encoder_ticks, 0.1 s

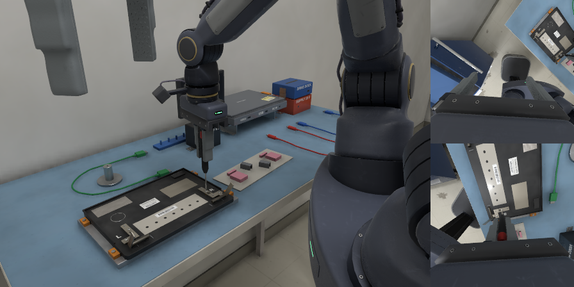R joints -66 54 -72 115 40 52 110, 398 -131 124, 0 0 -100, 73 -69 0, 15. L joints -8 0 5 89 -20 95 12, 366 256 391, 0 0 -100, 0 -100 0, 110. Torso joints 570. Base. Camera 230 501 435, 20 -89 -40, -98 -21 -2
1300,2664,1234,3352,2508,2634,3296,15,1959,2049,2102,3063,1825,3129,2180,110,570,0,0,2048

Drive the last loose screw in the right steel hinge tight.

1276,2735,1173,3354,2594,2682,3540,0,1959,2049,2102,3062,1825,3131,2180,110,569,0,0,2048
